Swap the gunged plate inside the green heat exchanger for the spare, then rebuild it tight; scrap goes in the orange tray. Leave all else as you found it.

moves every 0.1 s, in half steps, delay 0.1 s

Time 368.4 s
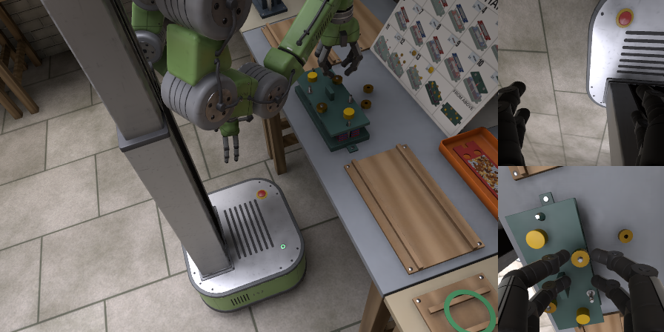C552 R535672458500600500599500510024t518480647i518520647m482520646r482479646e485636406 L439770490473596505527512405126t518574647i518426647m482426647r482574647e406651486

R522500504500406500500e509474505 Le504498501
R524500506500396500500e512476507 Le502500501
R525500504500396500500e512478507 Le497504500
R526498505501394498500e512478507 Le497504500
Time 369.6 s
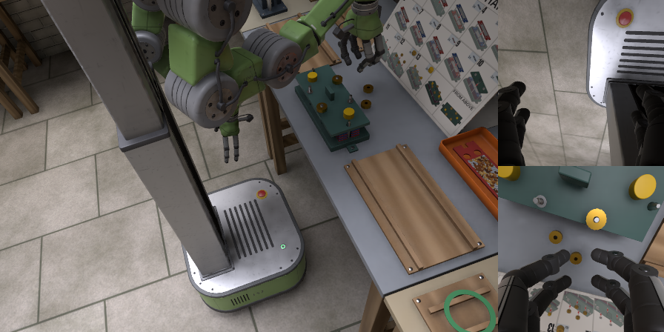C552 R550671462499600500435500576024t518480647i518520647m482520646r482480647e494622411 L439770490473596505527512405126t518574647i518426647m482426647r482574647e406651486

R524498506500394500500
R522504504500398500500
R522510502501406498500
R516530502501426498500
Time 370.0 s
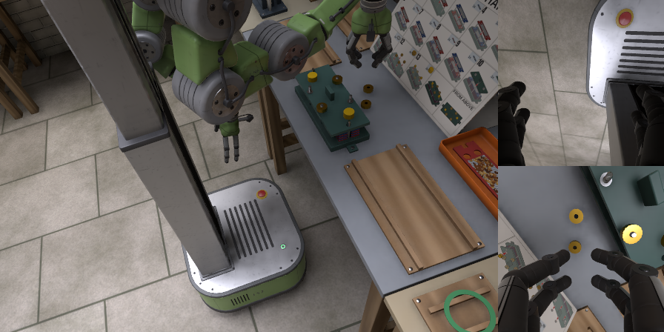C552 R555672463499600500401499511024t518480647i518520647m482520646r482480647e497619414 L439770490473596505527512405126t518574647i518426647m482426647r482574647e407651486

R510550500501452498500
R503568500500476500500
R500570500
R498556499501498498500
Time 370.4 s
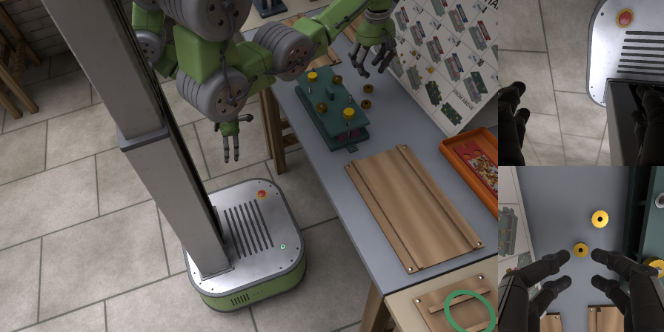C552 R558681463499600500404499472024t518480647i518520647m482520646r482480647e499622414 L439770490473596505527512405126t518574647i518426647m482426647r482574647e406651486

R498536499
R498516499
hold
hold
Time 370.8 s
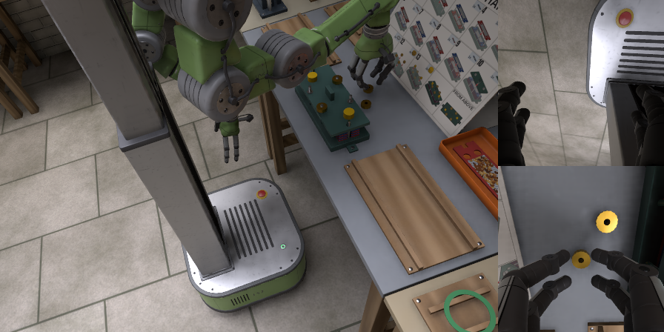C552 R558690464500600500404500471024t518480647i518520647m482520646r482480647e499626414 L439770490473596505527512405126t518574647i518426647m482426647r482574647e406651486

R498506499 Le490508500
R498516499
R498528499
R500532500
